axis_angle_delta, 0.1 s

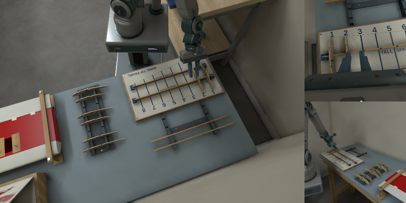R 384 333 75, 54 16 -82, 28 -96 0, 20. Base. Camera 838 153 853, -37 -2 -93, -2 100 -1

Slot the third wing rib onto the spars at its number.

position: 3.4 -4.1 1.1; rotation: 0.00 0.00 -1.00 8.3
base: 0.0 0.0 0.0
